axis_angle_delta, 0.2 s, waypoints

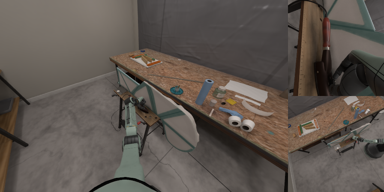R 716 -406 807, -23 -45 -86, 80 -59 9, 7, tips 19 37 148, 22 74 150, 8 54 76, -14 52 68. Base. Head -31 40. Camera 103 -44 1559, 65 -39 -65, -52 -86 0

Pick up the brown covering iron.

position: -0.1 0.1 0.0; gripper: 1.6; thumb: 0.0 -0.6 0.0; index: -0.2 0.7 0.0; middle: 0.0 -0.1 0.8; ring: 0.1 -0.3 0.8
base: 0.0 0.0 0.0
head: -0.9 0.5
